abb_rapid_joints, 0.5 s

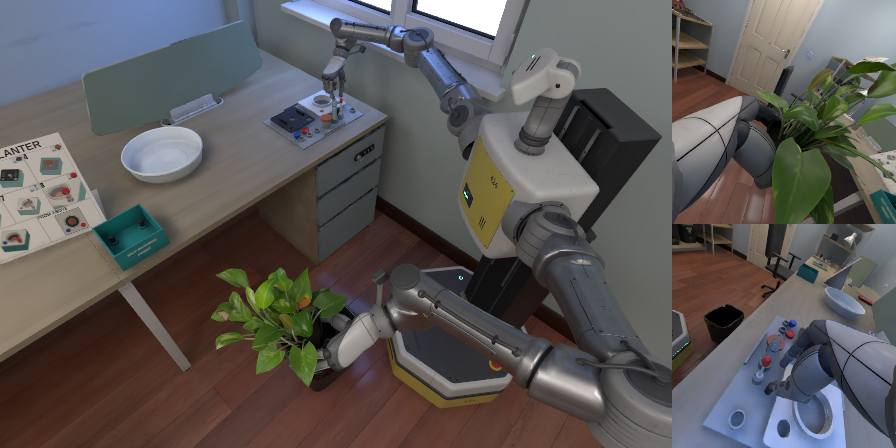R joints 32 98 -44 50 145 -87 -74, 410 -762 848, -13 17 -98, 78 62 1, 13, tips 15 30 134, 17 72 136, 7 47 80, -11 44 71. L joints 100 94 -98 133 -152 61 -10, 619 334 982, 78 -45 -43, -50 -87 0, 71, tips 12 -8 134, 25 -99 137, 7 -92 135, -11 -47 60. Torso joints 556. Base. Camera 598 665 1681, -9 -65 -75, -99 12 1
T_ROB_R: MoveAbsJ [32.0,97.8,-44.2,49.5,144.7,-87.3,-73.9], vmax, fine, tool0;
T_ROB_R: g_MoveTo 13.1;
T_ROB_R: Set_thumb [15.2,30.1,134.1];
T_ROB_R: Set_index [16.6,71.8,135.9];
T_ROB_R: Set_middle [6.8,46.9,80.0];
T_ROB_R: Set_ring [-10.9,43.9,70.9];
T_ROB_L: MoveAbsJ [100.4,94.2,-98.2,132.7,-151.6,61.3,-10.4], vmax, fine, tool0;
T_ROB_L: g_MoveTo 71.2;
T_ROB_L: Set_thumb [11.7,-8.3,133.9];
T_ROB_L: Set_index [24.9,-99.4,137.4];
T_ROB_L: Set_middle [7.3,-92.1,135.2];
T_ROB_L: Set_ring [-10.7,-47.0,60.2];
Set_torso [555.5];
Set_base [0.0,0.0,0.0];

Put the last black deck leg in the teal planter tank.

T_ROB_R: MoveAbsJ [29.0,94.0,-44.1,47.7,144.0,-84.6,-77.0], vmax, fine, tool0;
T_ROB_R: g_MoveTo 13.5;
T_ROB_R: Set_thumb [15.3,29.8,134.2];
T_ROB_R: Set_index [16.3,70.7,135.8];
T_ROB_R: Set_middle [6.7,47.0,80.2];
T_ROB_R: Set_ring [-10.9,43.7,70.3];
T_ROB_L: MoveAbsJ [100.4,94.3,-98.2,132.7,-151.6,61.3,-10.4], vmax, fine, tool0;
T_ROB_L: g_MoveTo 56.0;
T_ROB_L: Set_thumb [7.7,-24.2,132.9];
T_ROB_L: Set_index [24.9,-99.6,137.4];
T_ROB_L: Set_middle [7.9,-78.2,132.4];
Set_base [0.1,0.1,0.0];
